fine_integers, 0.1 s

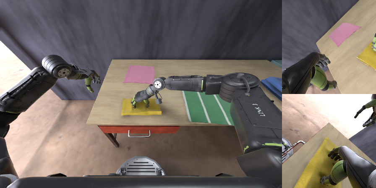R 461 1 819, 0 0 -100, -1 100 0, 71, tips 15 3 125, 21 89 125, 4 89 125, -13 89 122, -28 89 109. L 502 271 970, 0 0 -100, -98 17 -1, 60, tips 15 -9 124, 21 -84 125, 4 -84 125, -13 -84 122, -28 -87 109. Base. Head 0 49. Camera 100 1 1357, 66 0 -75, 0 -100 0
46105,108,81856,-123,31413,52,7115,1530,304,12457,2121,8904,12540,416,8934,12518,-1259,8886,12174,-2772,8879,10882,50196,27096,96993,-20179,24074,-105,6037,1489,-903,12441,2115,-8443,12535,370,-8437,12530,-1262,-8444,12194,-2768,-8698,10916,0,0,0,-2,8497

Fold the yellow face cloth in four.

46058,-67,81239,-143,31455,-103,6334,1530,704,12457,2121,8403,12540,417,8434,12518,-1259,8386,12173,-2772,8279,10882,50239,27121,96970,-20182,24078,-101,6009,1504,-960,12426,2111,-8461,12536,374,-8450,12530,-1259,-8463,12195,-2759,-8663,10888,-3,-13,-1,-2,8495
